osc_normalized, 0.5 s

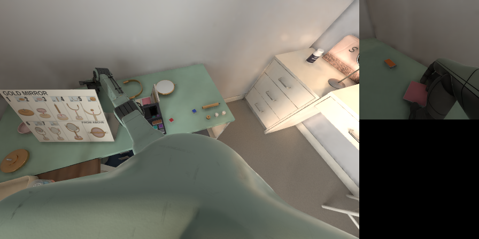R 542 689 7, -37 33 -87, 67 75 0, 36, tips 20 18 136, 20 94 137, 7 52 90, -13 49 80. Base. Camera 94 10 664, 47 7 -88, 15 -99 0

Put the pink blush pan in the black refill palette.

[0.001, 0.003, -0.001, 0.000, 0.000, 0.000, 0.51, 0.015, 0.033, -0.042, 0.013, -0.032, -0.044, 0.000, 0.000, 0.000, 0.000, 0.000, 0.000, 0.000, 0.000, 0.000]
